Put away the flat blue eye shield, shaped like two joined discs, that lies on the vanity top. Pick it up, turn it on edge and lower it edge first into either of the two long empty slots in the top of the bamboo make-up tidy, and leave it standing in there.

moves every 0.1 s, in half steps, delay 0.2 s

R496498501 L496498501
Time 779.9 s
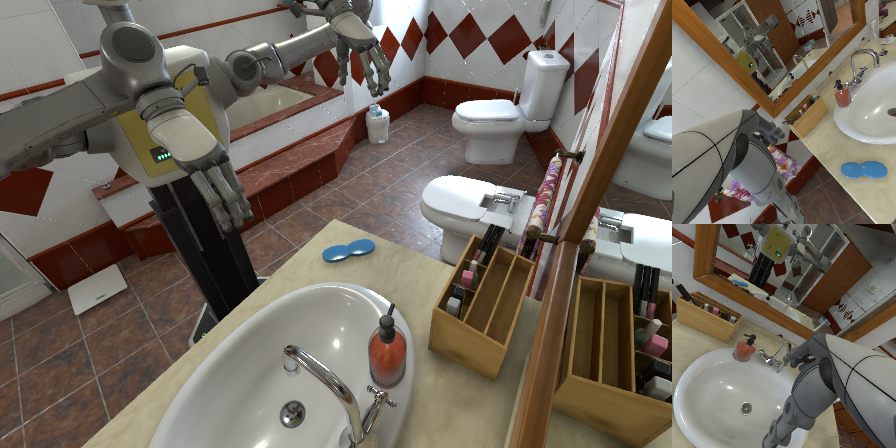C539 R446574361500600500567500425104t509490633i525612635m507613635r489613631e358543328 L505565454499600500434500575104t509510633i525388635m506387635r489387631e505549551

hold
Rr500489501
Rr499455493
Ri501500500r499437468
Rr500446443
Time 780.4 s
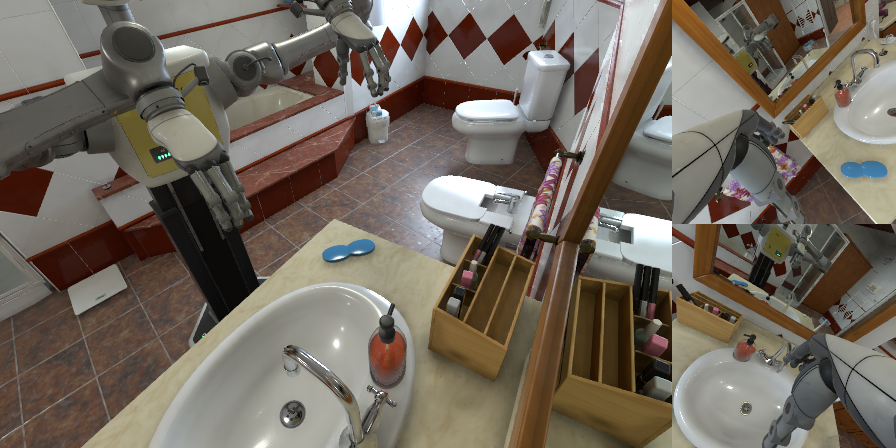C539 R446574361500600500567500425104t509490633i525612635m507613635r489606632e358543328 L505565454499600500434500575104t509510633i525388635m506387635r489387631e505549551

Rr501475449
Rr501495472
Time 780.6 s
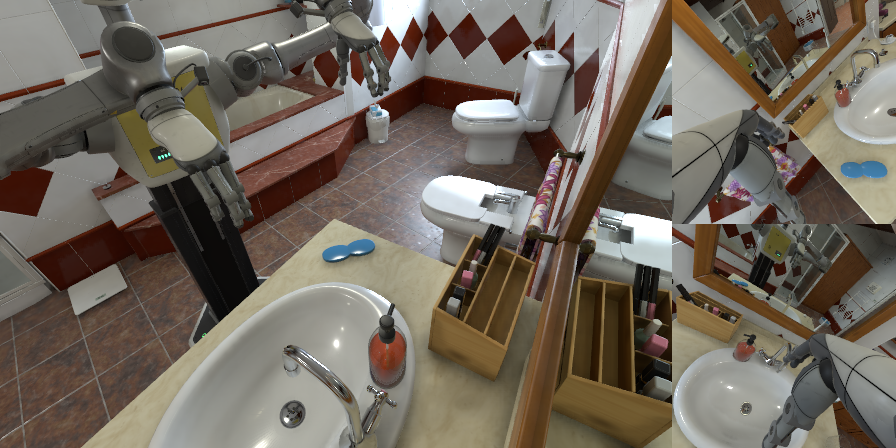C539 R446574361500600500567500425104t509490633i525612635m507613635r488556612e358543328 L505565454499600500434500575104t509510633i525388635m506387635r489387631e505549551

hold
Rt500502501i500499500
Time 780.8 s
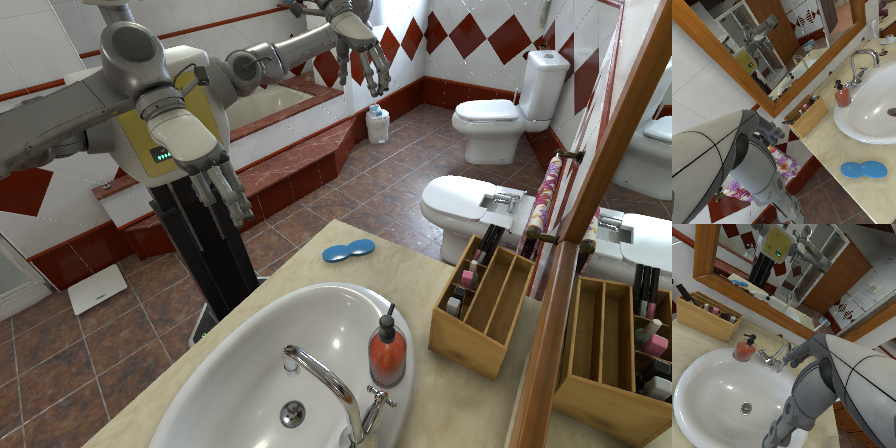C539 R446574361500600500567500425104t509490633i526612635m507613635r488543575e358543328 L505565454499600500434500575104t509510633i525388635m506387635r489387631e505549551

R500506506t501506501i500496501m500496500 Lt501496501i500504501m500504500r500504500
R505514515500502500500t501509501i500493500m500493500 Lt501493501i500507501m500507500r500507500
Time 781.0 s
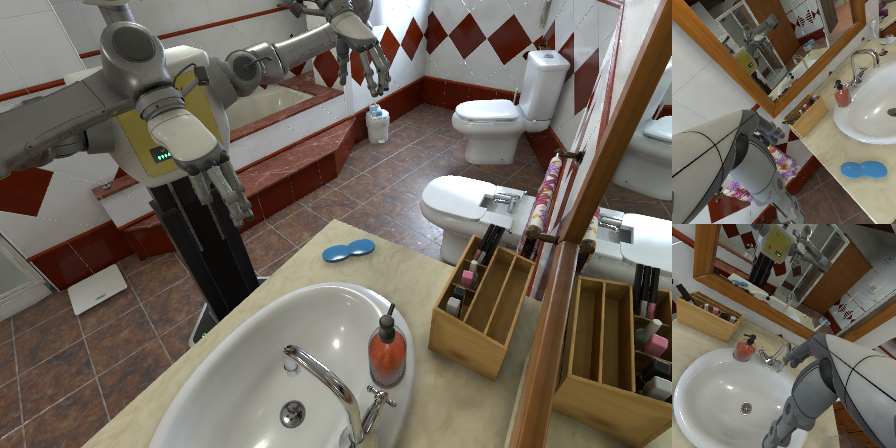C539 R446574361500600500567500425104t509490633i526612635m507613635r489543572e358543328 L505565454499600500434500575104t509510633i525388635m506387635r489387631e505549551

R514528529500504500500t502510500i500491500m500490500e535500509 Lt502490500i500510500m500510500r500510500
R523542543500506500500t501507500i500490500m500489500e544492512 Lt502490500i500510500m500511500r500510500
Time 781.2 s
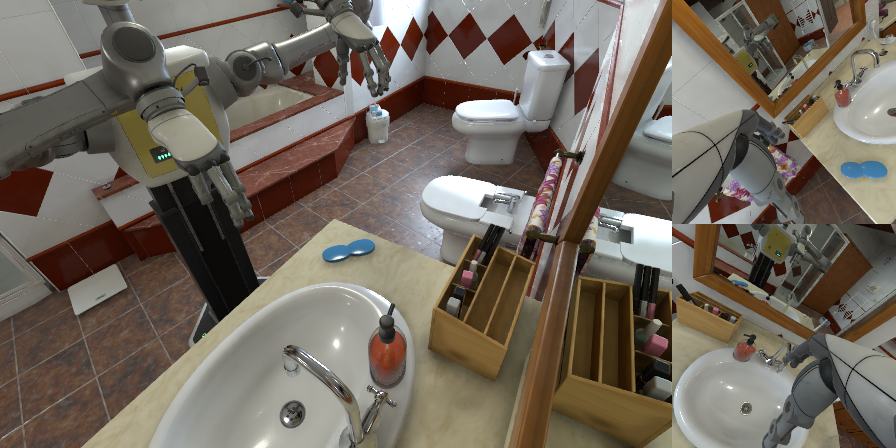C539 R447575362500600500566500425101t509493634i526609636m507611635r489543572e360543328 L505565454499600500434500575101t509508634i525390636m506390635r489389631e505549551

R531556555500508500500i500496500m500495500e563504517 Lt502490500i500510500m500511500r500511500
R536562564499512498500i500496500m500495500e576500525 Lt502491500i500510500m500511500r500511500
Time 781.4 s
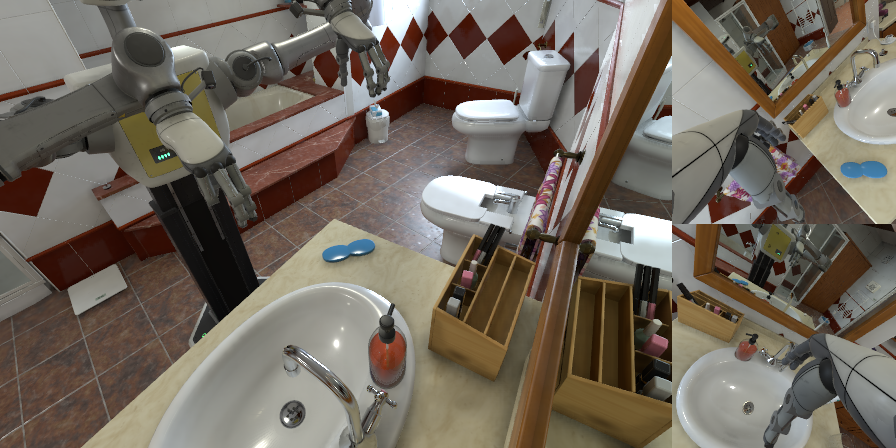C539 R449579365500600500565500424086t510501636i526603635m506604635r489543572e364542329 L505565454499600500434500575088t510501634i525397636m506396635r489396631e505549551

R538568568499514498500t500501500m500498500e585504533 Lt502490500i500510500m500511500r500511500
R538568568499514498500t500504500i500499500e585494539 Lt502490500i500510500m500511500r500511500
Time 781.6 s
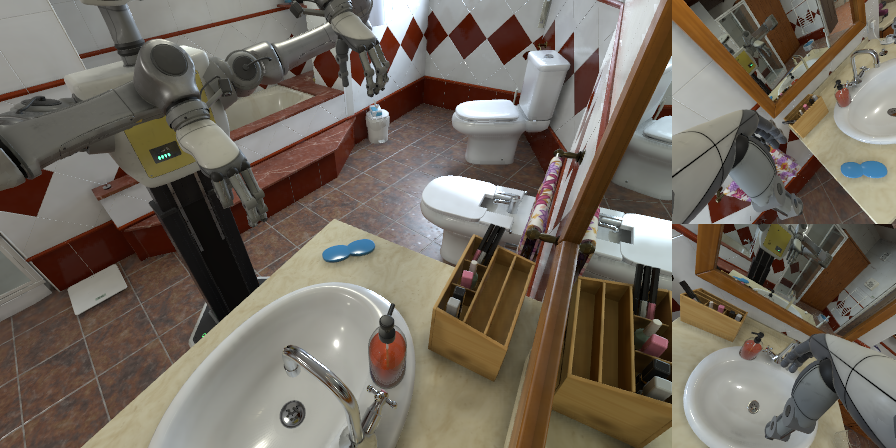C539 R453585371499600500563501422082t511502634i526599636m506600635r489543572e372543332 L505565454499600500434500575075t511495634i525403636m506403635r489403631e505549551

R536570568500514500500t501514500i500494500m500494499r500501497e584496543 Lt502490500i500510500m500511500r500511500
R536568568500514500500t500501500i500500499m501500500r501500500e587496553 Lt502490500i500510500m500511500r500511500
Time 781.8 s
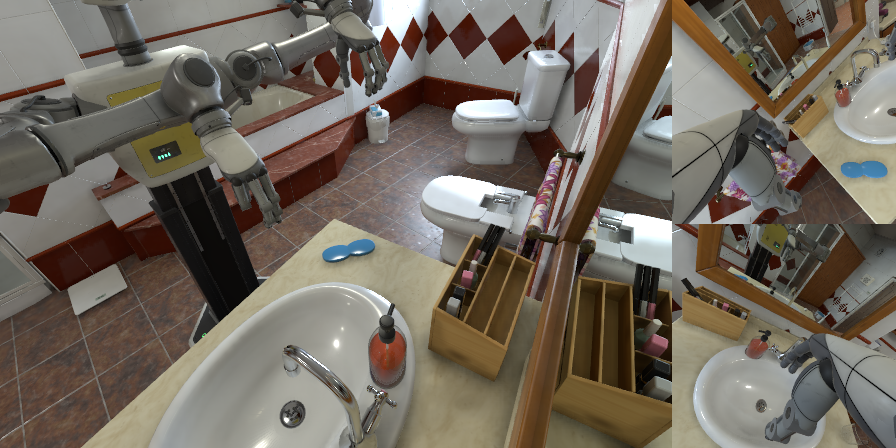C539 R457593378500600500558500419080t511502634i526598635m506598635r489543572e381542336 L505565454499600500434500575062t512489634i525410636m506410635r489410631e505549551

R538568568500514500500i500501500m500501500e587506557 Lt501491500i500506500m500505500r500505500
R538566568501514497500r500500501e584522560 Lt500498500i500505500m500504500r500504500
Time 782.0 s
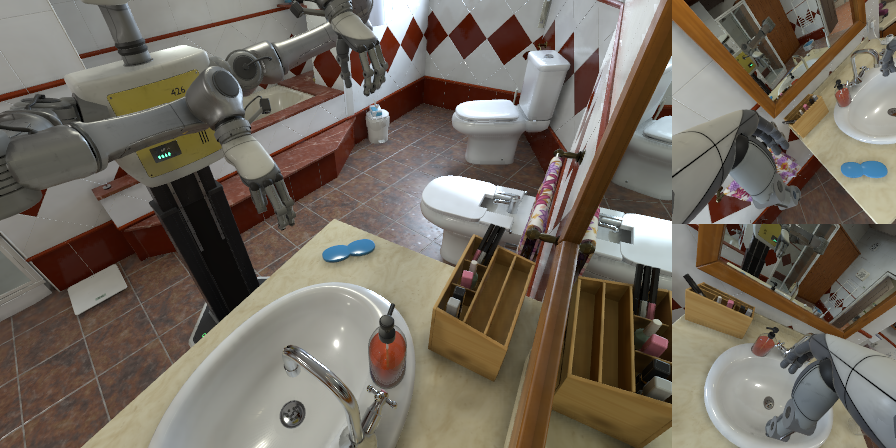C539 R461600385499600500554500416069t512510634i526595636m506595635r489544570e391542342 L505565454500600500434500575050t513483634i525416636m506417635r489417631e505549551

R538568568501514497500m500501500e580542562 Lt500498500m500502500r500502500
R538570568501514497500e575528567 Lt500498499i500504499
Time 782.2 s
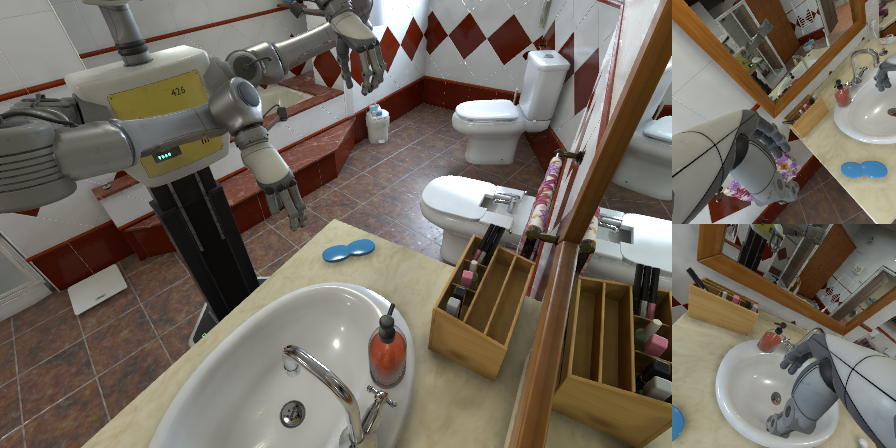C539 R466608392499600500549500413076t511505634i526597635m507597635r490543571e400543348 L505565455500600500434500575040t514477634i525421636m506421635r489421631e505549551

R535570566500516500500e571516573 Lt501488498i499508498m500504499
R534572564500516500500e568536576 Lt500499500i500500499m500501500
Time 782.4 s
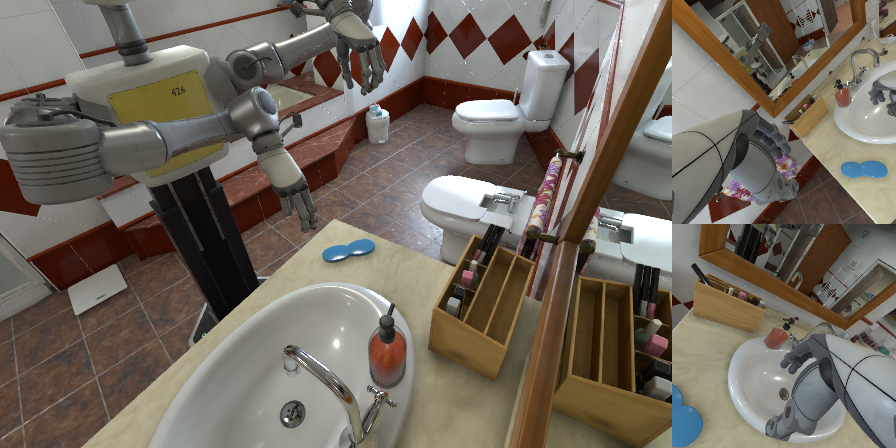C539 R470615399500600500544500410077t511504634i526598636m507598635r489543571e408547355 L505565455500600500434500575038t514477634i525423636m506423635r489422631e505549551

R533576561499514498500e557554567 Lt500496500i500502500m500502500
R529582554499512498500e547564564 Lt499505501i501496501m500498500e502504499
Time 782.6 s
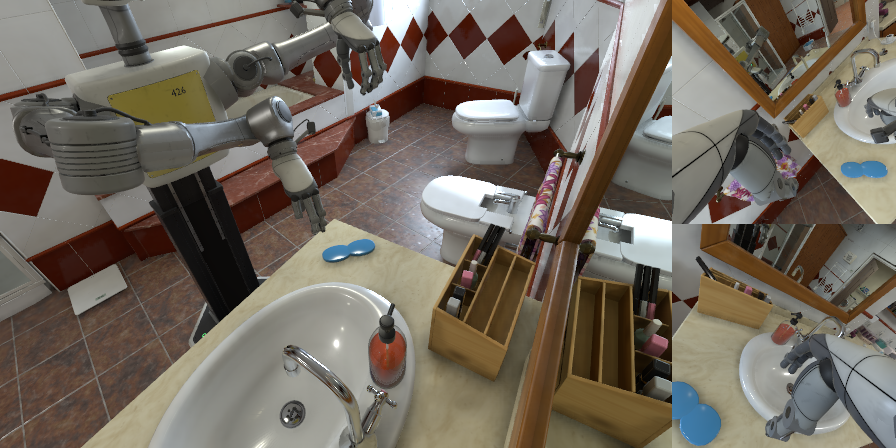C539 R474623406499600500539500408078t511504634i526598636m507598635r489544571e415550363 L505565454500600500434500575029t515471633i524427634m506425635r489423631e505549551

R524590547501512497500e537568559
R522592539501512497500
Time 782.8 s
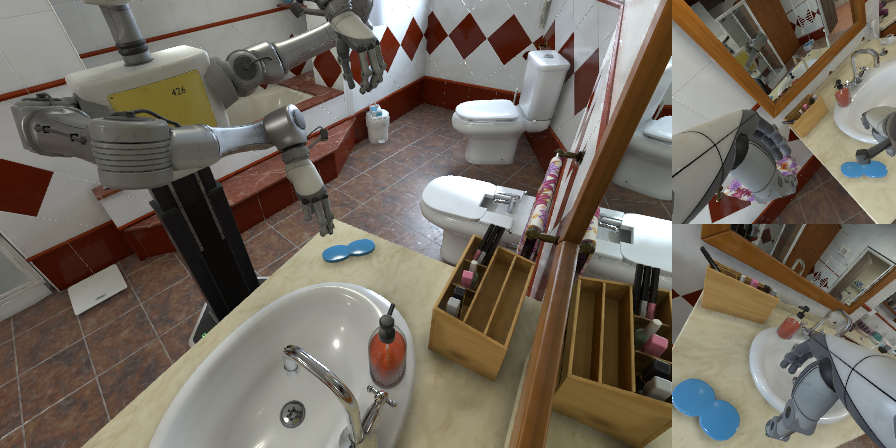C539 R478631413499600500534500406078t511504634i526598636m507598635r489544571e420556370 L505565455499600500434500575030t515472633i525426635m506425635r489423631e505549551

R514590529499510498500e518586547
R509584520499508498500
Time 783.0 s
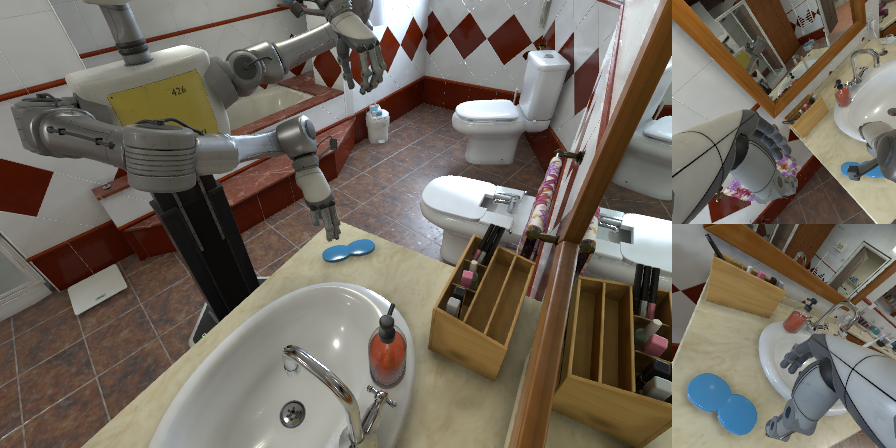C539 R481641417499600500530500405078t511504634i526598636m507598635r489544571e424563376 L505565455499600500434500575035t514475634i525424635m506423635r489423631e505549551

R503568509501506497500e502568525
R499550504e493562511
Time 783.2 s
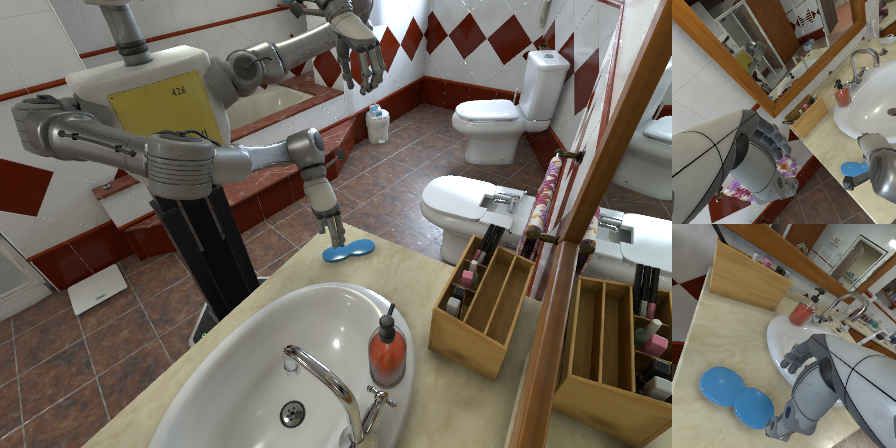C539 R482651420499600499526500404078t511504634i526598636m507598635r489544571e425572380 L506565455499600500434500575036t514475634i525424635m506423635r489423631e505549551

R496528499e490550501
R496510499
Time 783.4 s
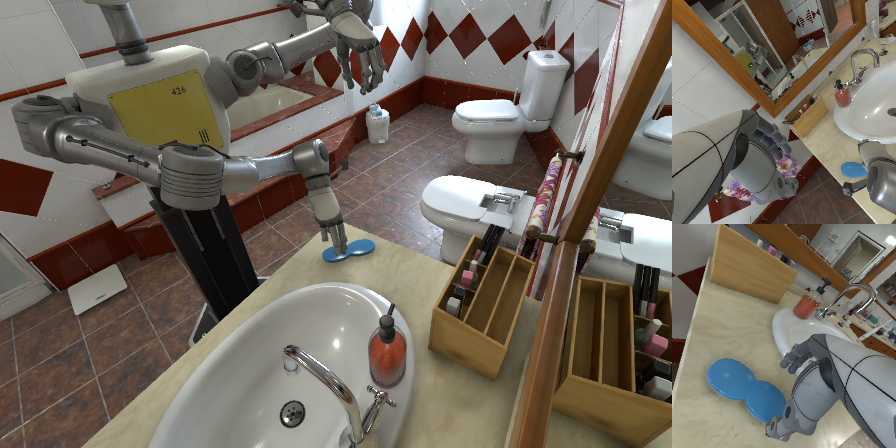C539 R483658421500600500524500403078t511504634i526598636m507598635r489544571e424578381 L505565455499600500434500575036t514475634i525424635m506423635r489423631e505549551

hold
hold
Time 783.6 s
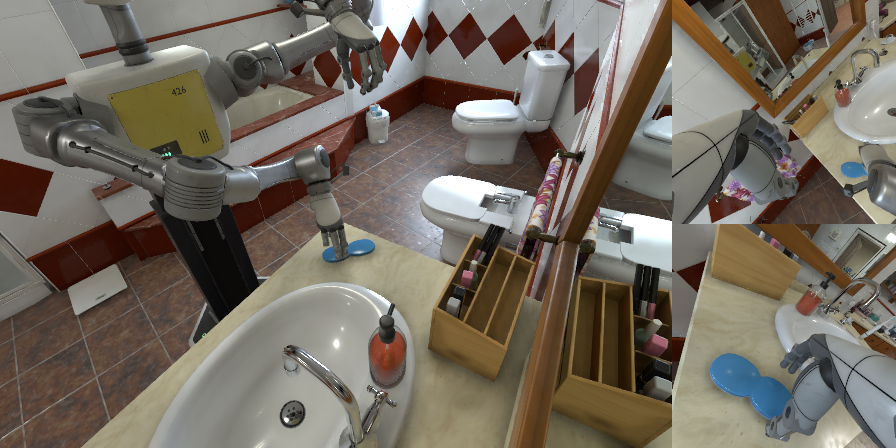C539 R483660421500600500524500403078t511504634i526598636m507598635r489544571e423581381 L505565455499600500434500575036t514475634i525424635m506423635r489423631e505549551

hold
hold
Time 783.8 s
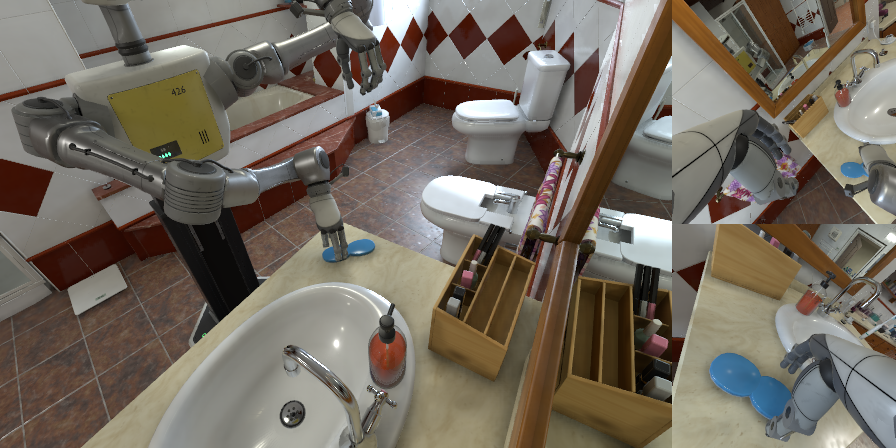C539 R483660421500600500524500403078t511504634i526598636m507598635r489544571e423581381 L505565455499600500434500575036t514475634i525424635m506423635r489423631e505549551

L494496500
R496496499
L494496500
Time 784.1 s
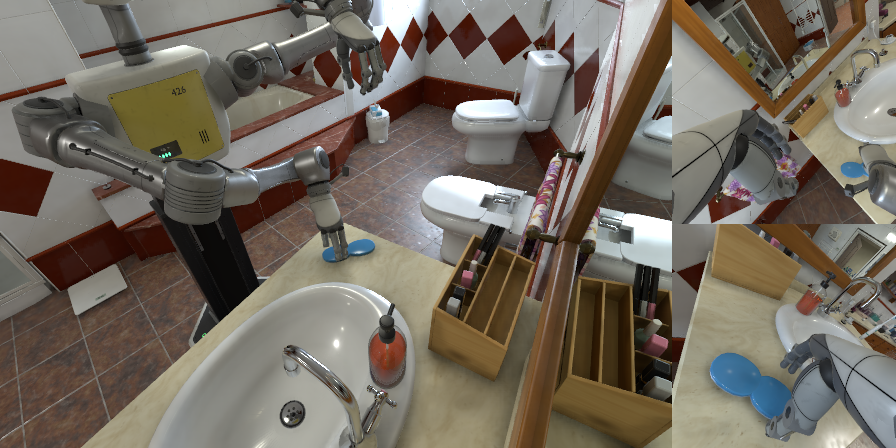C539 R483660421500600500525500403078t511504634i526598636m507598635r489544571e423581381 L505565455499600500434500575036t514475634i525424635m506423635r489423631e505549551

hold
hold
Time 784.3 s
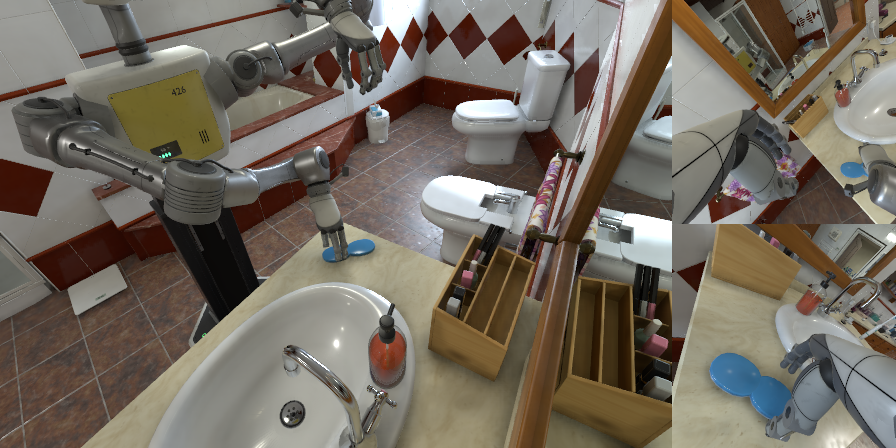C539 R483660421500600500525500403078t511504634i526598636m507598635r489544571e423581381 L505565455499600500434500575036t514475634i525424635m506423635r489423631e505549551

R497500499t500499500
R497510499t500502500i500497500m500496500
R497520499t501504500i500495500m500495500
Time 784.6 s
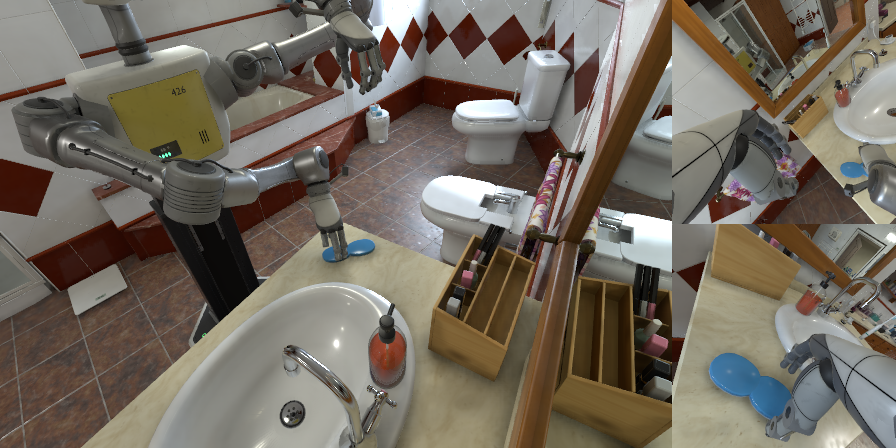C539 R483660421500600500525500403078t511504634i526598636m507598635r489544571e423581381 L505565455499600500434500575036t514475634i525424635m506423635r489423631e505549551

R497526499m500495500
R499526498t501504500i500495500m500495500e494530506
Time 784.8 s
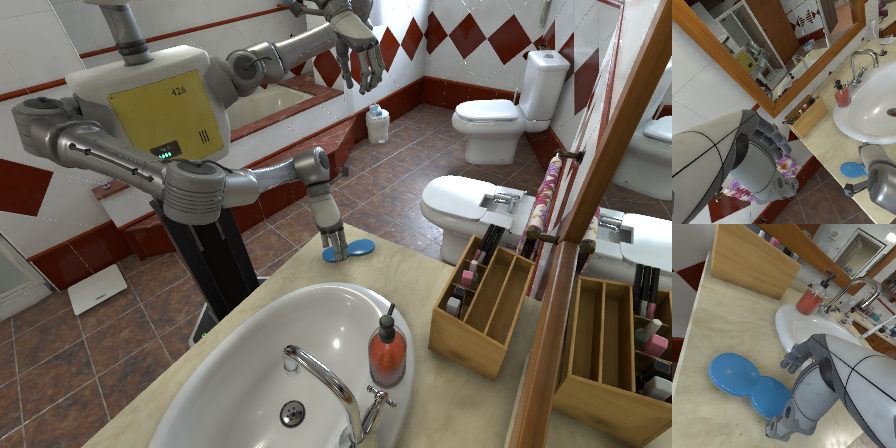C539 R483662421500600500524500403075t511504634i526596636m507596635r489544571e423582381 L505565455499600500434500575036t514475634i525424635m506423635r489423631e505549551

R497522499t501504500i500495500m500495500e491536505
R496514501i500495500m500495500e494530506
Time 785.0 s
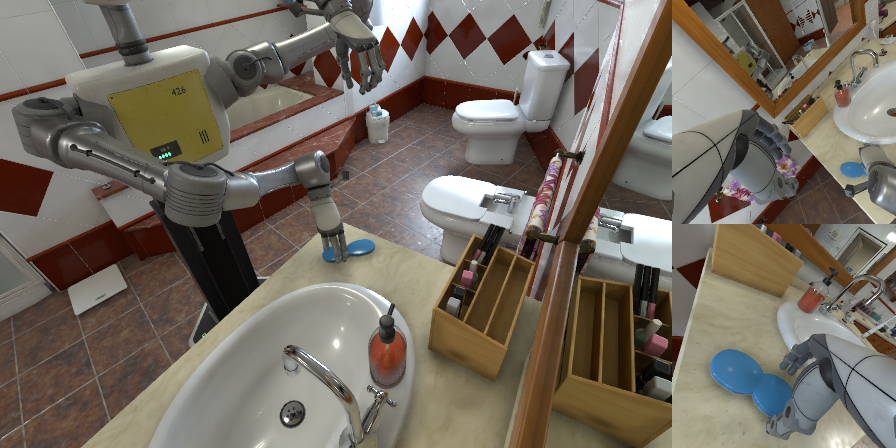C539 R483665421500600500525500403069t511507634i526593636m507593635r489544571e422585382 L505565455499600500434500575036t514475634i525424635m506423635r489423631e505549551

R498506501t501504500i500495500m500495500e495518504 L496498499
Rt501504500i500495500m500495500
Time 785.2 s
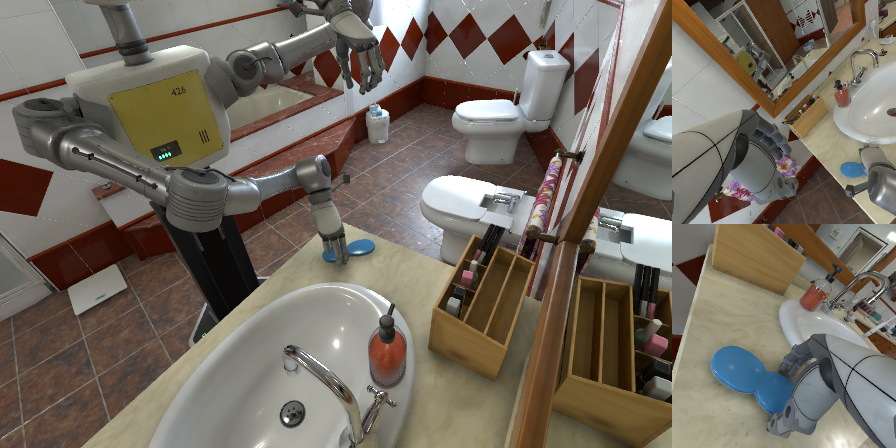C539 R483667421500600500525500403064t512510634i526590636m507589635r489544571e421588382 L505565455499600500434500575036t514475634i525424635m506423635r489423631e505549551

Rt501504500i500495500m500495500
Rt501504500i500495500m500495500
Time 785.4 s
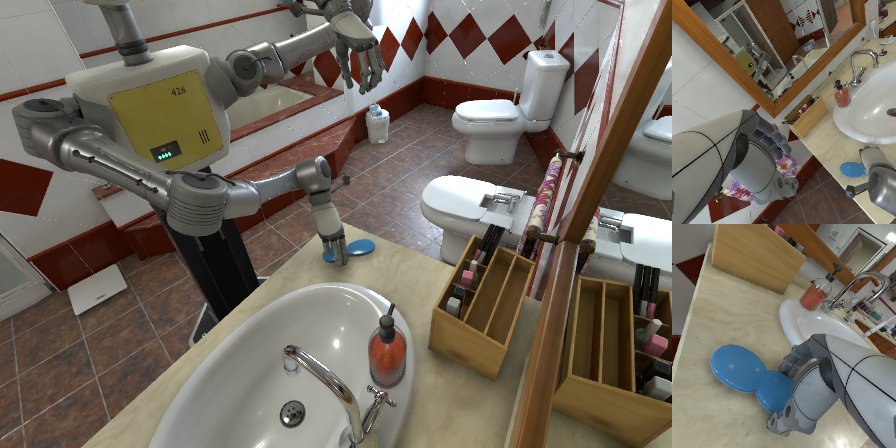C539 R483667420500600500524500403061t512511634i526588636m507588635r489544571e421589382 L505565455500600500434500575036t514475634i525424635m506423635r489423631e505548551

Rt500501500i500495500m500499500
Rt500499500i500495500m500501500
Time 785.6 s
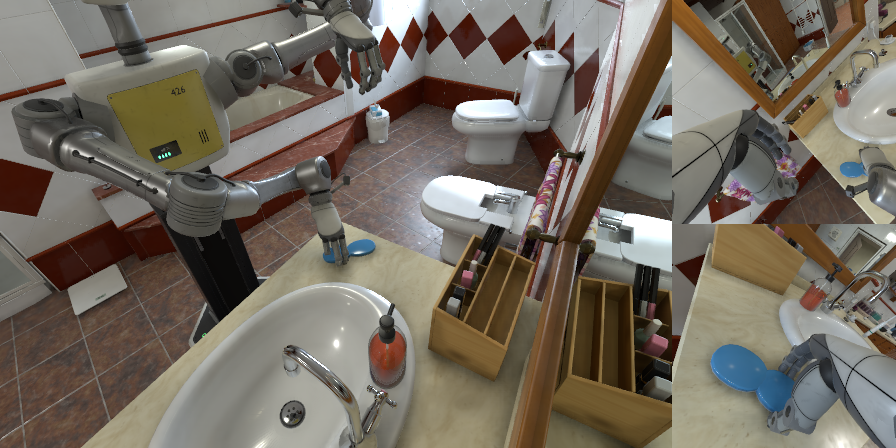C539 R483667420500600500524500403057t512512634i526585636m507585635r489544571e421589382 L505565455499600500434500575036t514475634i525424635m506423635r489423631e505549551

Ri500495500m500501500
Ri500495500
Rt500501500i500494500
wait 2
R495502504i500499499
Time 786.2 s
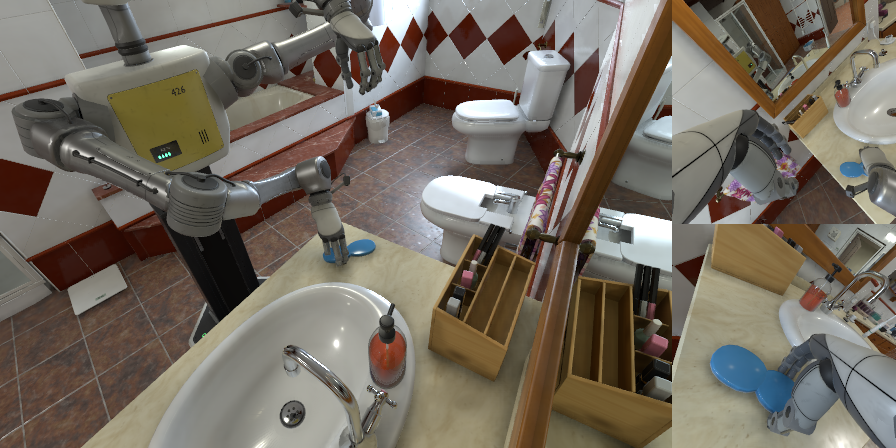C539 R483667420501600499524499403058t512511634i526584636m507586635r489544571e421589382 L505565454499600500434500575036t514475634i525424635m506423635r489423631e505549551

R495500504t501510499i499495499m500496499r500500499
Rt501519498i499490498m500492498r500500497
R496498501t502525496i499487498m500489497
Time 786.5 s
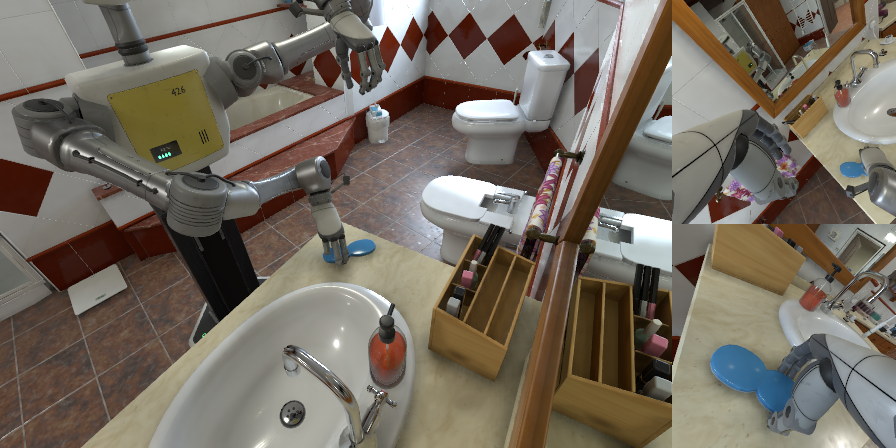C539 R483667421500600500524500403057t512512634i526584635m507585635r489544571e421589382 L505565455499600500434500575036t514475634i525424635m506423635r489423631e505549551

R498492501t501523497i499486498r500500497
R497482499t501524497i499485498m499488498r500500497 L496498499
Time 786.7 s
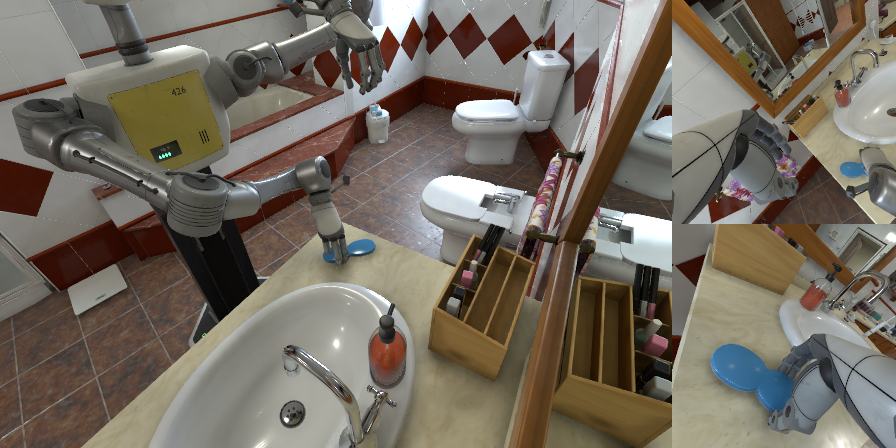C539 R483667421500600500524500403054t513514634i526584635m507584635r489544569e421589382 L505565455499600500434500575036t514475634i525424635m506423635r489423631e505549551

R497462499503500501500t501523497r500500497 L495500491497502499500
R497446497505500503500t501524496r500501497 L494504483497502497500
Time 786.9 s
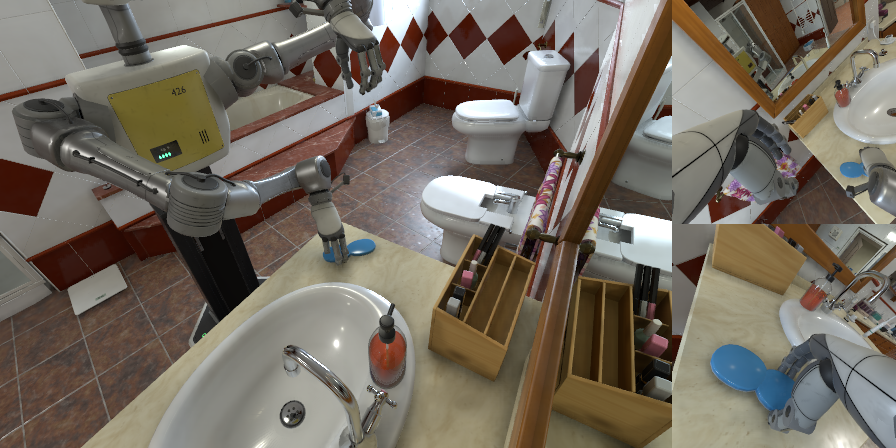C539 R483666421500600500524500403053t513514634i526583635m507584634r489544567e421588382 L505565455499600500434500575036t514475634i525424635m506423635r489423631e505548551

R500426487515498506500t501525496i498487498m500490498r500501497e494460464 L494508470494504496500
R502412474523498507500t501525496r500501497e487452448 L495514460492506494500
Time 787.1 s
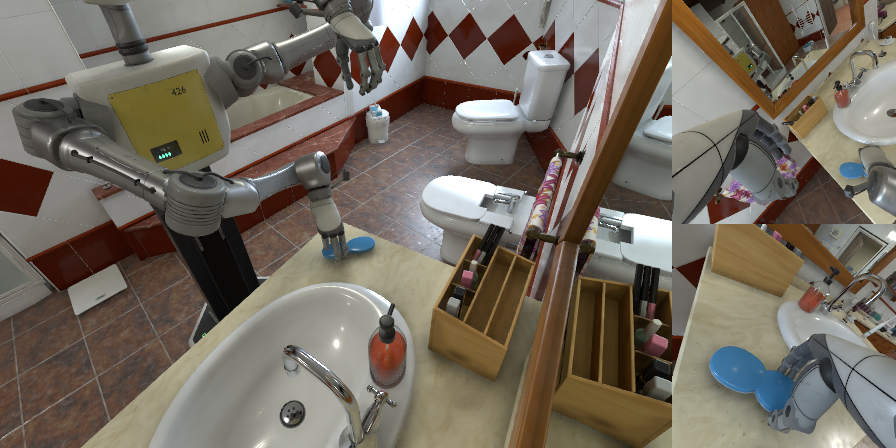C539 R483660421499600502524502403053t512513634i526582636m506583635r489544565e421586380 L505565453500600499434501575036t514475634i525424635m506423635r489423631e506548550

R506408456530498509500t501525496r500501497e473452433 L493518448487508494500
R508414442535498511500t501525496e466458431 L492520439482510491500
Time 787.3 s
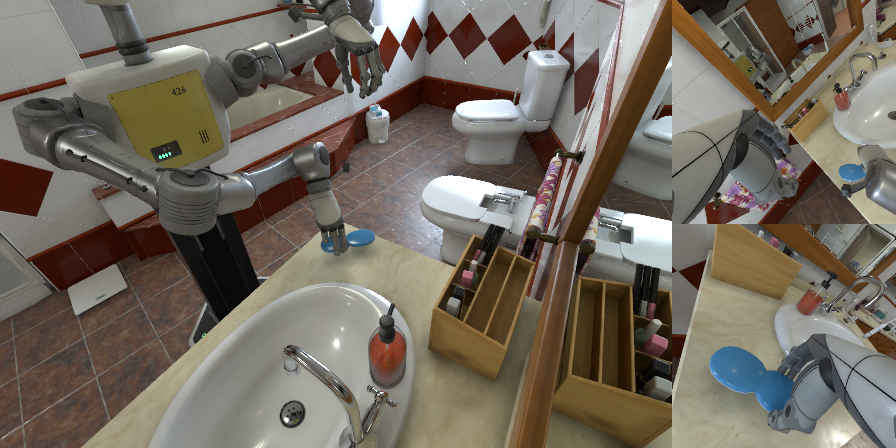C539 R483652419497599510525510404053t512514634i526583636m507583635r489545563e419581374 L505567449502600496436504577036t514475634i525424635m506423635r489423631e507550548

R509424434535498511500t501525496r500501498 L492522437480512490500
R509430434535496511500t501525496r500501499 L492524437479512488500
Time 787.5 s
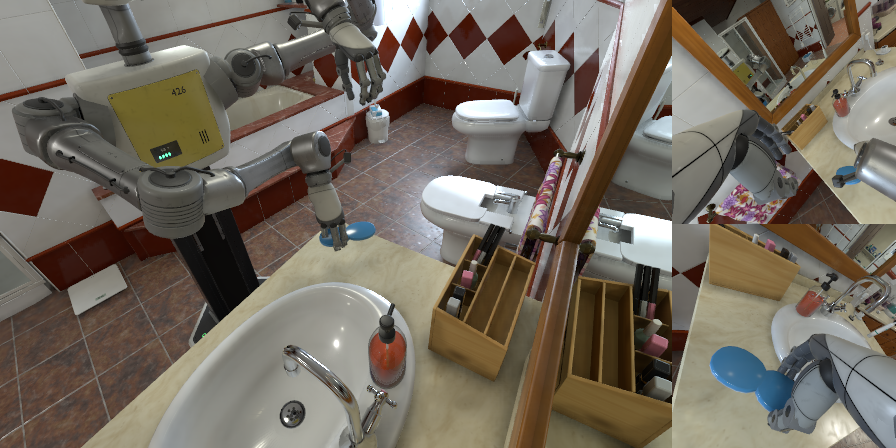C539 R484643413493597522525523406053t513514634i526583636m507583635r489545561e416577366 L505569442505599490439510578036t514475634i525424635m506423635r489423631e510553544

R509434434535496511500t501525496r500501499 L492524439479514488500
R509436432535498511500t501525496 L492524439477514489500
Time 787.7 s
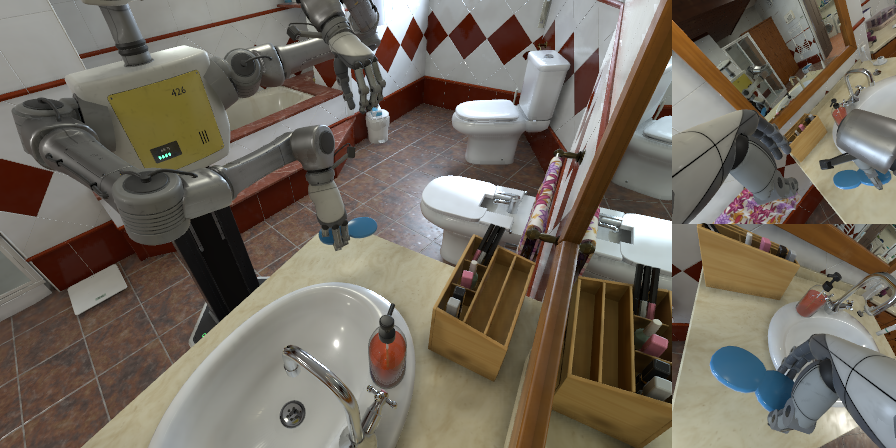C539 R485636407489593534525536410053t513514634i526583636m507583635r489546560e412574360 L504572435508598483443518580036t514475634i525424635m506423635r489423631e512558541

R511436431535498511500t501525496 L493524441477514489500
R511436431535498509500t501525496 L493524441479512488500
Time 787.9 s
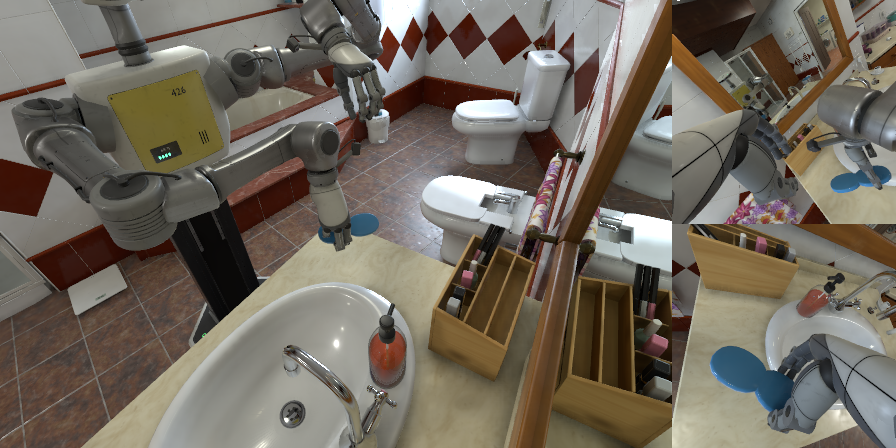C539 R486629400484588545524548416053t513514634i526583636m507583635r489546560e408572356 L504574428511596475448527581036t514476634i525424635m506423635r489423631e513563538

R510432429533496510500t501525496 L493524441478512486500
R507432428533496510500t501525496i499487498 L493524441477514487500
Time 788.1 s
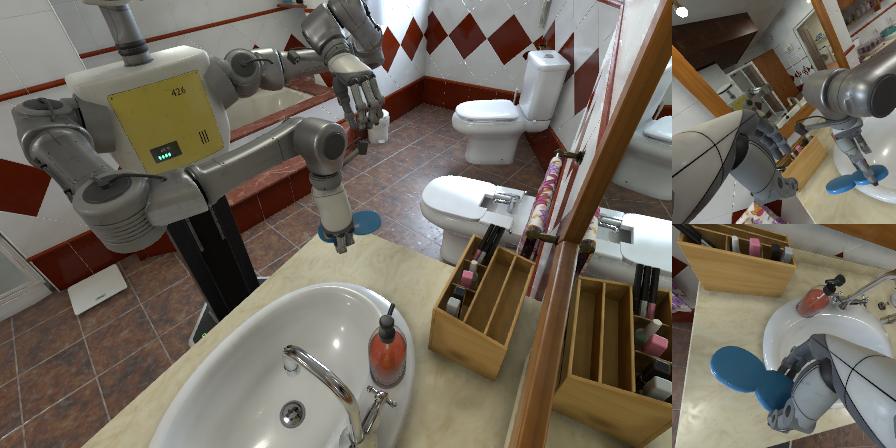C539 R488622393481580556523559423053t513514634i526583636m507583635r489546560e406569353 L504577422513594468453534581036t514476634i525424635m506423635r489423631e514568535

R507434432530498509500t501525496 L495528441477514489500
R507442441523498507500t501525496 L497532440479512488500
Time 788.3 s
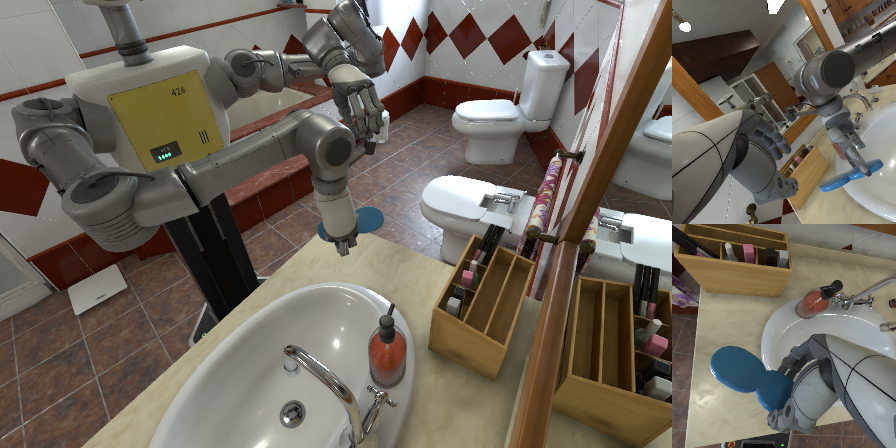C539 R489615386476572565521569431053t513514634i526583636m507583635r489546560e406566353 L503579415516590460459543580036t514476634i525424635m506423635r489423631e515574532

R506454456516498505500t501525496 L499534439480512490500
R502468470509500503500t500525496 L500536443482512489500
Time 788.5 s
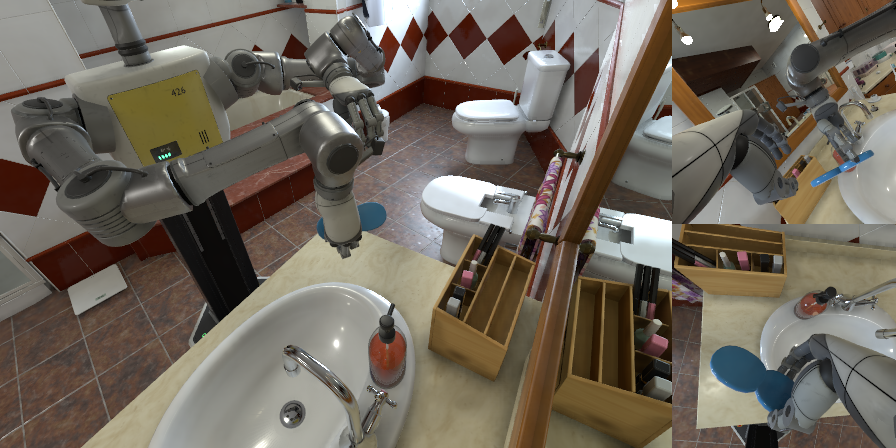C539 R490608380474565572520576438053t513514634i526583636m507583635r489546560e407564354 L503583408517587453464550579036t514476634i525424635m506423635r489423631e515581529

R497484486t500525496 L499534454485508492500
R495492497500500500500t500525496 L500530462489506493500e489556479
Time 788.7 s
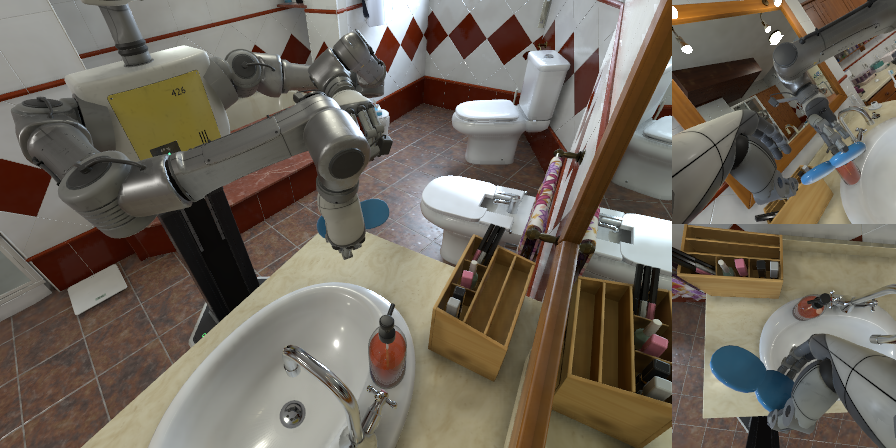C539 R490605376473561574519579442053t513514634i526583636m507583635r489546560e408562355 L504586402518583447470556577036t514476634i525424635m506423635r489423631e514587526

Rt500525496 L500524475e490544482
R496498501t500525496 L501518483497500499500e496522487
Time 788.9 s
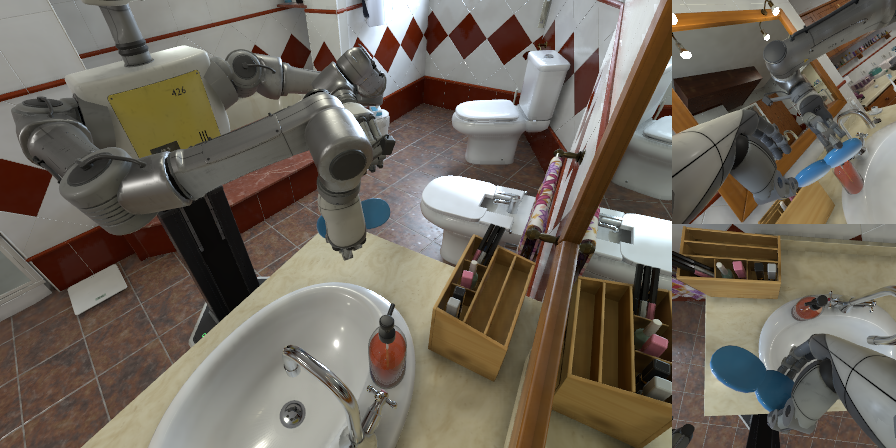C539 R490604376473561574518579442053t513514634i526583636m507583635r489546560e409561355 L504589397518580443473560575036t514476634i525424635m506423635r489423631e513593524

Rt500525496 L499508492e500508494
Rt500525496 Le499508496
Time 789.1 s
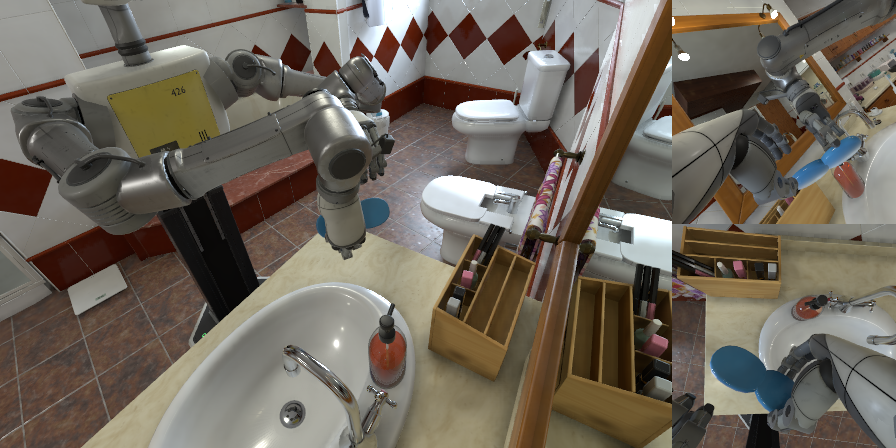C539 R490604376473561574519579442053t513514634i526583636m507583635r489546560e409561355 L504592395519580442473560575036t514476634i525424635m506423635r489423631e512595522

Rt500525496
Rt500525496
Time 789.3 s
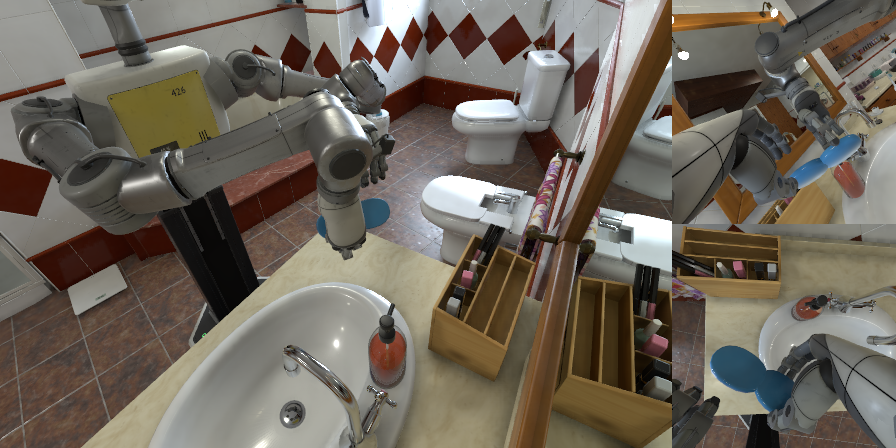C539 R491604376473561574519579442053t513514634i526583636m507583635r489546560e409561355 L504592395519580442473561575036t514476634i525424635m506423635r489423631e512596522

Rt500525496
Rt500525496
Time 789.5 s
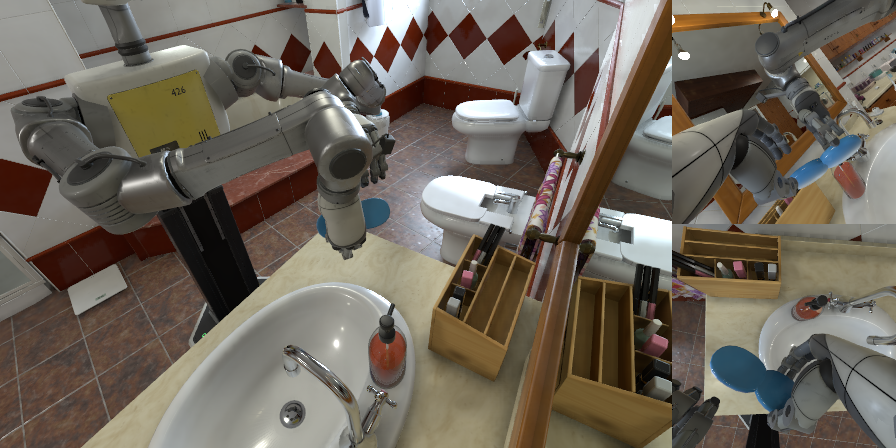C539 R490604376473561574519579442053t513514634i526583636m507583635r489546560e409561355 L504592395519579442473561575036t514476634i525424635m506423635r489423631e512596522

Rt500525496 L499502496t501497500i500503500m500503500r500504500
Rt500525496 L502510489501498502500t501495500i500505500m500504500r500505500
Rt500525496 L504518482501496504500m500504500r500505500
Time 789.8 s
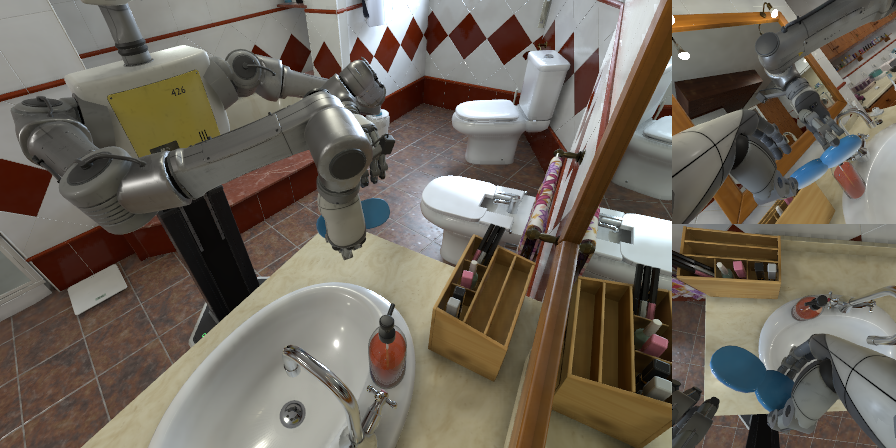C539 R490604376473561574519579442053t513514634i526583636m507583635r489546560e409561355 L504592395519579442473561575035t514475634i525424635m506424635r489423631e512596522

Rt500525496 L507524477501496504500t501496500i500505500m500504500r500505500
R496498499502500499500t500525496 L506526479t500497500i500505500m500504500r500505500
